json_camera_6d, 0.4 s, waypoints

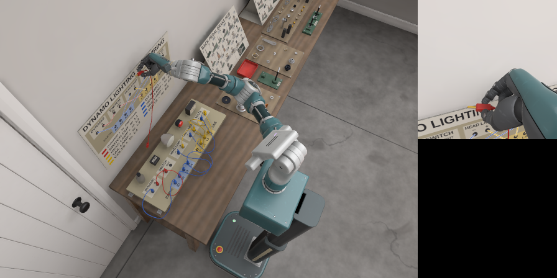R -268 -268 1180, -78 39 50, -39 -91 10, 0, tips 9 38 123, 17 58 126, 7 45 62, -10 43 56, -22 42 51. Base. Camera 1482, 2 -46 -89
{"arm": {"position": [-0.268, -0.268, 1.180], "rotation": [-0.490, 0.121, -0.863, -0.395, -0.914, 0.095], "gripper": 0.000, "thumb": [0.009, 0.038, 0.123], "index": [0.017, 0.058, 0.126], "middle": [0.007, 0.045, 0.062], "ring": [-0.010, 0.043, 0.056], "little": [-0.022, 0.042, 0.051]}, "base": [0.000, 0.000, 0.000]}

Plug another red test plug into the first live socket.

{"arm": {"position": [-0.251, -0.321, 1.143], "rotation": [-0.464, 0.089, -0.881, -0.323, -0.943, 0.075], "gripper": 0.000, "thumb": [0.011, 0.047, 0.120], "index": [0.018, 0.047, 0.122], "middle": [0.007, 0.045, 0.062], "ring": [-0.011, 0.043, 0.056], "little": [-0.021, 0.042, 0.051]}, "base": [0.000, 0.000, 0.000]}
